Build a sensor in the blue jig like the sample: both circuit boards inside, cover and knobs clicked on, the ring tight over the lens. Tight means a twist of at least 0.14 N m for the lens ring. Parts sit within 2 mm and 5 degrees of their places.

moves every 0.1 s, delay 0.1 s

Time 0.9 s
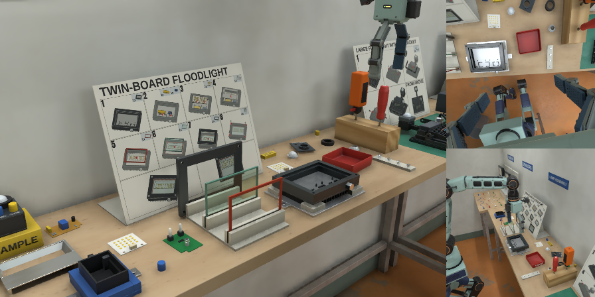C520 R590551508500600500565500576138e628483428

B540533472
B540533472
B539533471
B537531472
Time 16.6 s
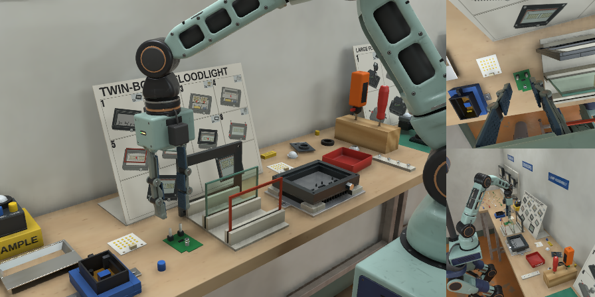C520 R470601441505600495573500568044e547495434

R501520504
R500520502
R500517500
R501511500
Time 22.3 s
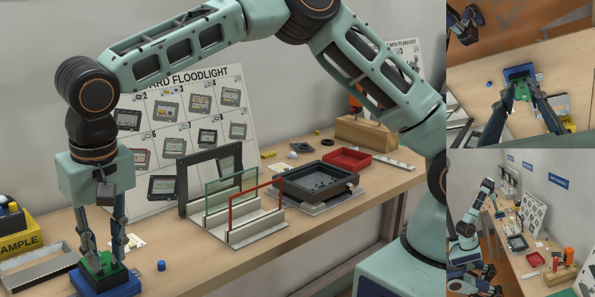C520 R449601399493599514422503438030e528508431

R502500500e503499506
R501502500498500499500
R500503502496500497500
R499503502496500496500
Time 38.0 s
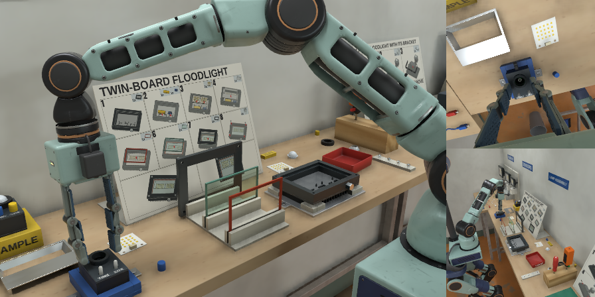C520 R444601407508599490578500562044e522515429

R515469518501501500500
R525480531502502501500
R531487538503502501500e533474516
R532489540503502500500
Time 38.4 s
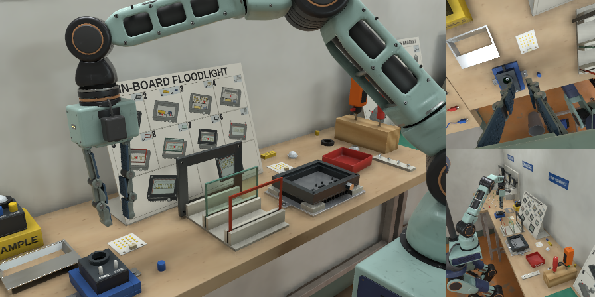C520 R454589419506600493580499560028e535503434

R532489539502502500500
R533489539502502501500
R533488541503502501500
R533488541503502500500
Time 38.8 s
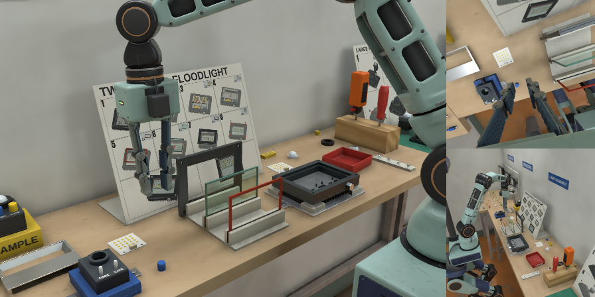C520 R467584434504600495582499558028e547495436

R533489540503502500500
R532489539503502500500
R532489539503503500500
R533489541503503500500
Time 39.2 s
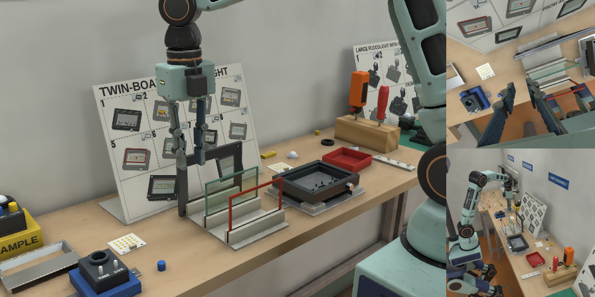C520 R483579454503600500584498554028e564487434

R534489541503502500500
R533489541503502500500
R532491541503502501500
R532493542503502501500
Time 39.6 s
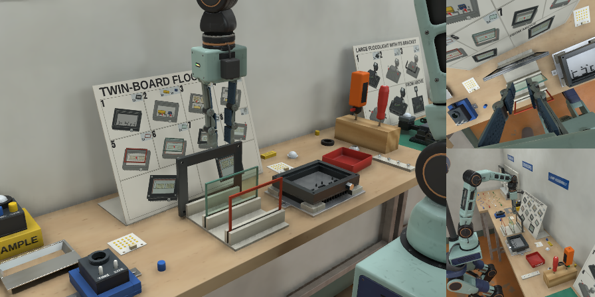C520 R498574472501600504586497552028e573484430

R531496544503502500500
R529500544503502500500
R528503545503503501500
R526505544503502501500
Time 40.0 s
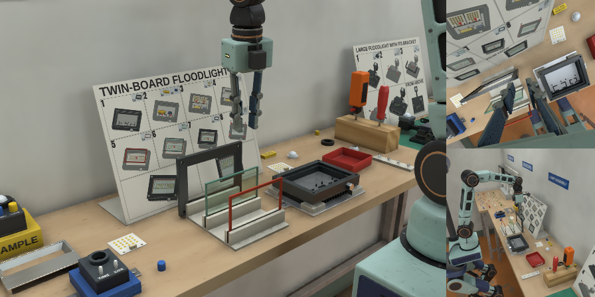C520 R510573489500600507587497549028e577483431

R525507545503502501500
R525508547503503501500
R525509546503502501500e505505519
R525508546503502501500
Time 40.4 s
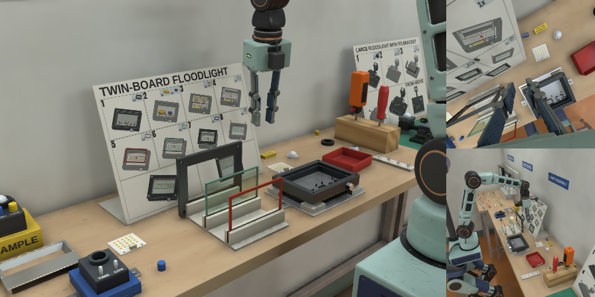C520 R521576509498599511589497546028e578484436

R526509546503503501500
R526509546504502501500
R526510546504502502500
R525510545503502502500
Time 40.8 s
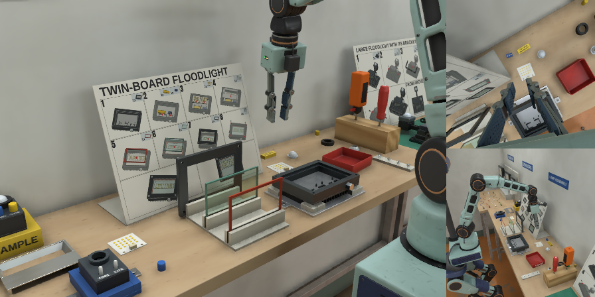C520 R533581529497599515590496543028e580488446

R526512545503502502500
R526513545503503502500
R526512544503503501500
R526513545504502501500
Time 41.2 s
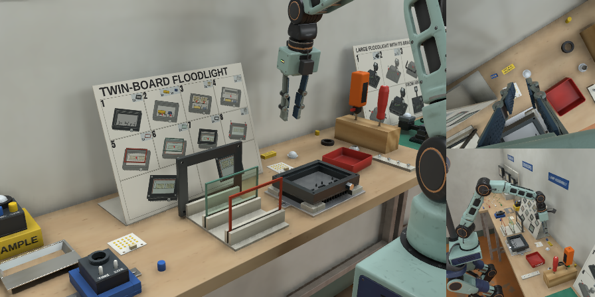C520 R544586549495598518592498539028e582493457

R526513544504502502500
R526513544503502502500
R525513544503502502500
R525513544503502501500
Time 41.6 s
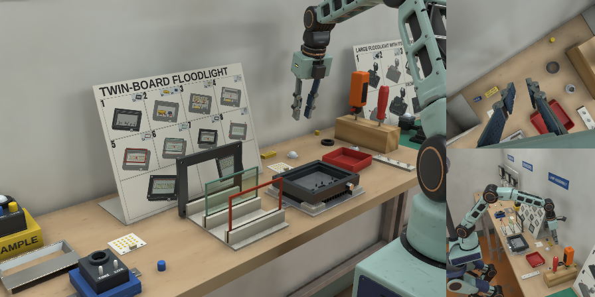C520 R556592569493597522593499536028e585502470

R526513544504502501500
R526514545504503502500
R523511541503502502500
R521510537503502501500
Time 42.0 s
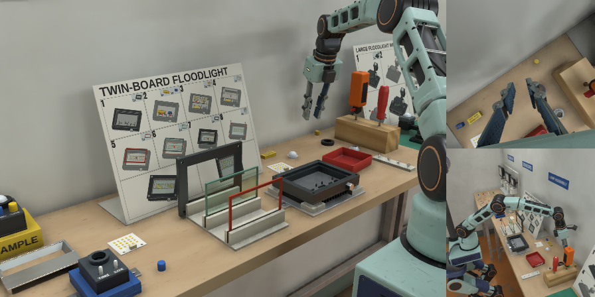C520 R569598590491596526594500533028e589519486

R517510530503502501500
R511509522
R508509516
R505509510
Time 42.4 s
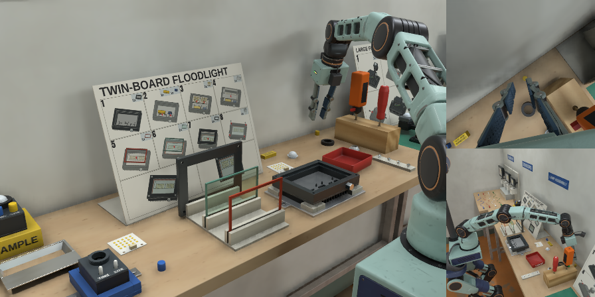C520 R575602600491595528595500531028e590530492

R503507506502500500500
R502503503
hold
hold
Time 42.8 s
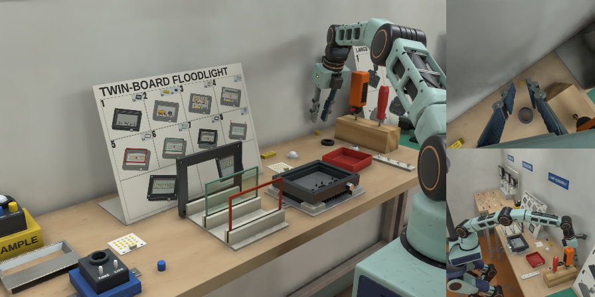C520 R576604602491595530595500531028e591534494

hold
R500508501500501501500
R500516501
R500521501
R500520501
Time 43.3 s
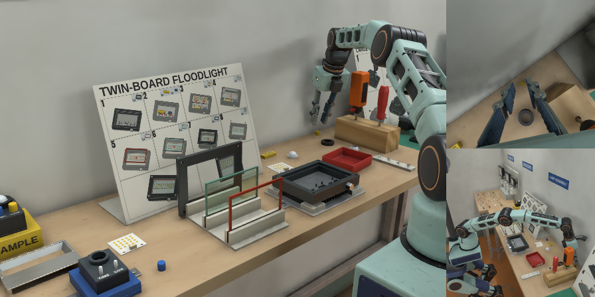C520 R576608602490595530595500531028e591535494

R500517501
R500512500
R500506500
hold
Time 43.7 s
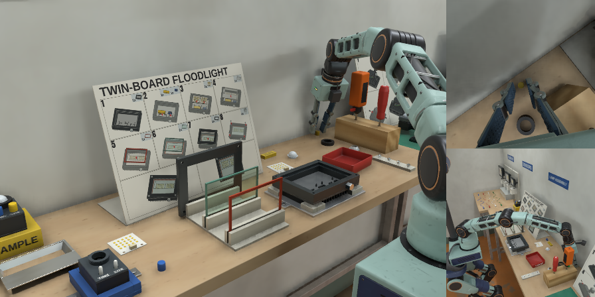C520 R576615603490595530595501531028e591537495

hold
hold
R500499500500500500472
hold
hold
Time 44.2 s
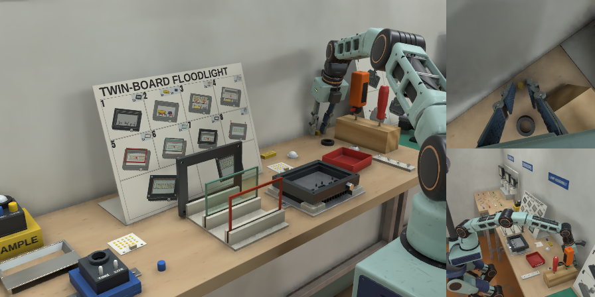C520 R576615603490595530595500531025e591537495

hold
hold
hold
R500495499
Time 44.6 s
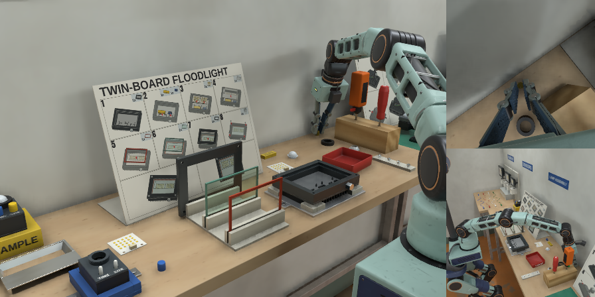C520 R576615603490595530595500531013e591537495

R500485499
R495476492499501500500
R487474478499503500500e499465483
R481475465499506500500e497451473
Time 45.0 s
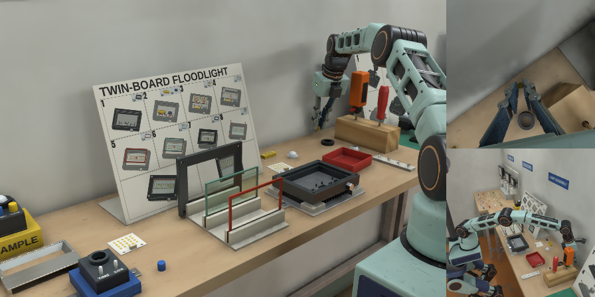C520 R574608600490595529596501529013e591528491

R478478459499507500500e492452469
R475481457498507500500e489458468
R475482456497507500500
R476483456497507500500
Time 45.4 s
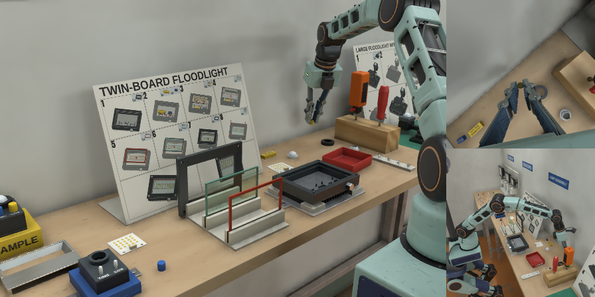C520 R565599584493595530598501521013e588512480

R475483456498507500500
R475483456498507500500
R475483455497507500500
R475484456498507499500
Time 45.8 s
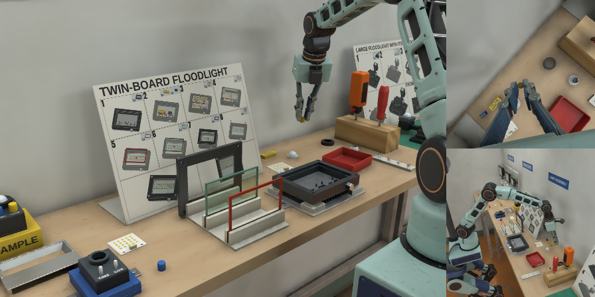C520 R554592565496596529600501510013e583498465

R474486457498507499500
R473487455498508500500
R474488456499508500500
R474488455499507500500
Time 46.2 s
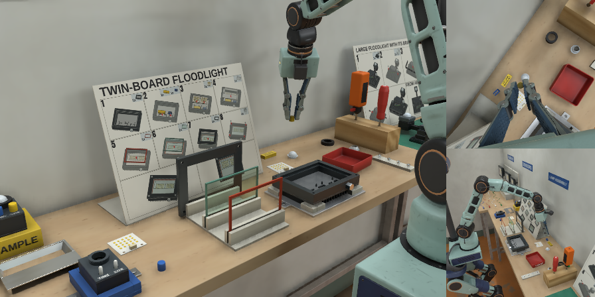C520 R543585546500596528600501498013e578490450

R474489455498507500500
R474490456499508500500
R472490455499508500500
R473489455499507499500
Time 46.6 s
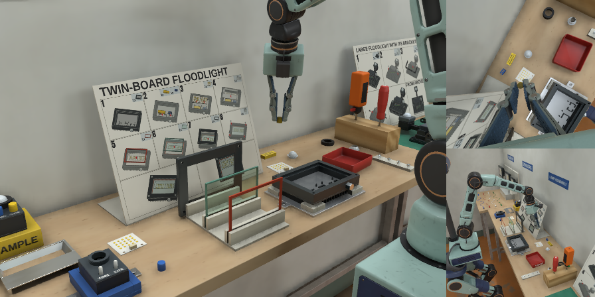C520 R531580526503596527599501486013e577485438

R474489456498507499500
R474489455498508500500
R474489456499508500500
R473490455499507500500
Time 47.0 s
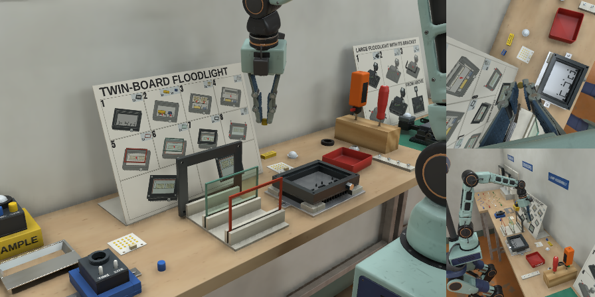C520 R520575506507596526597500475013e576483429

R473492455499507500500
R473495455499508500500
R472498455499508500500
R471502455500508499500
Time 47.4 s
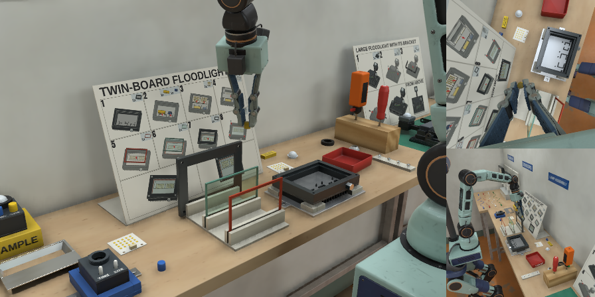C520 R506571484510596525593500462013e573483425

R471506456500507499500
R472510457500507500500
R471512457500508500500e479507505
R471513457500508500500
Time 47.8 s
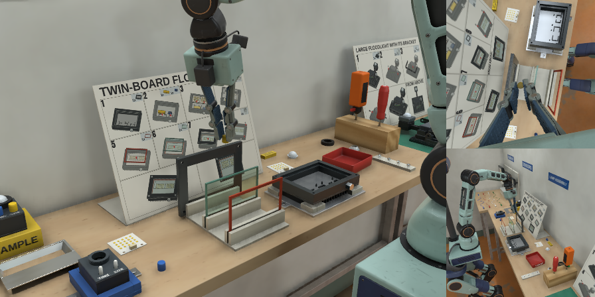C520 R495574467514596524588499453013e567485425

R471514458500507500500
R471514457500507500500
R471514457500507500500
R472513458501508500500
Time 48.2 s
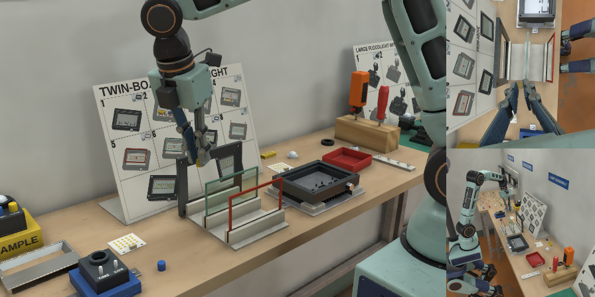C520 R482579448517596523582499443013e554489426

R472513458501508500500
R472513458500507500500
R472513458500507500500
R471514457500507500500
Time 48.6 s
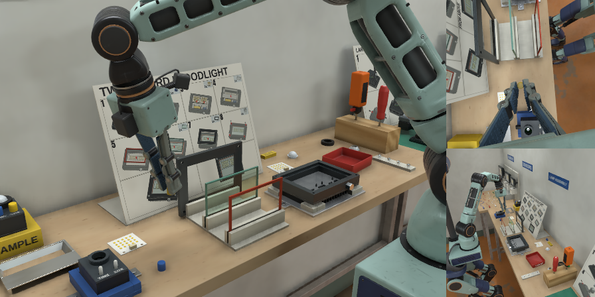C520 R469585429521595522575499434013e539497423

R471514457500507500500
R472513459501507501500
R473513460501507501500e470532481
R479515468500506500500
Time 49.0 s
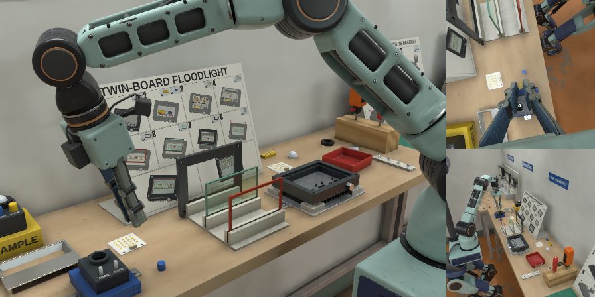C520 R456591411524595521567500426013e524510414

R488518483500503500500
R495514493
hold
hold
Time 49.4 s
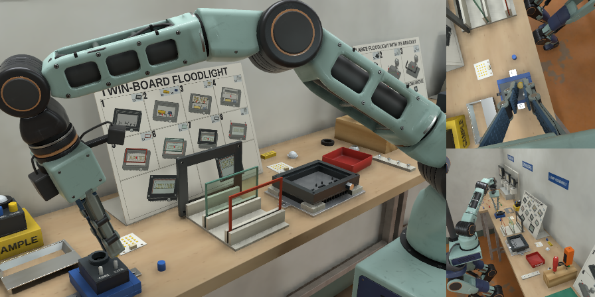C520 R450598401525595520563500422013e516519409

R500500501
hold
hold
R501502501
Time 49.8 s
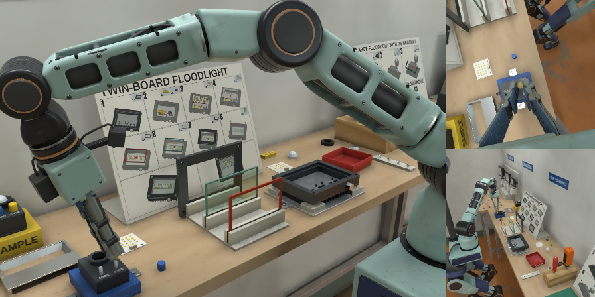C520 R450598401525595520563500422013e517519410

R502504502
R502505501
R501504500
R500503500
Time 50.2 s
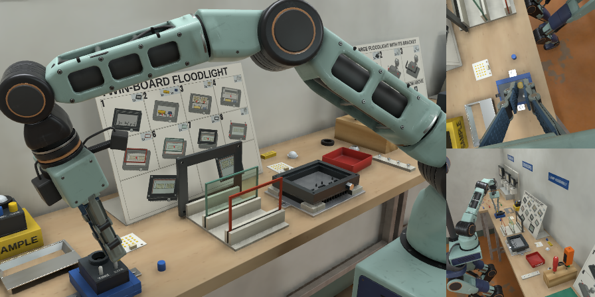C520 R450600402525595520563500422013e517519410

R500503500
R500504500
R500506500
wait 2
R500504501
R501502502
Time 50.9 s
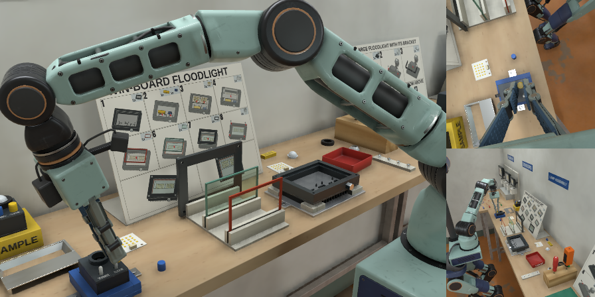C520 R450600402524595520563500422013e517519410

hold
R500502502
R499502501
R498502501
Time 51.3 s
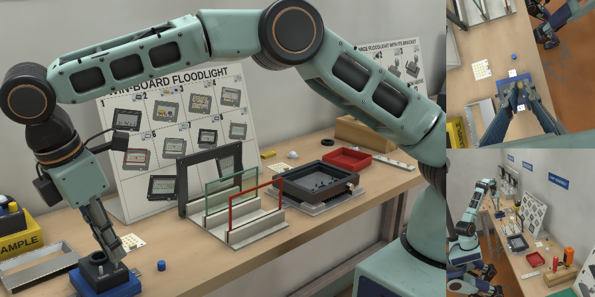C520 R450600402525595520563500422013e517519410

R498502500
R499502499
R500502498
hold
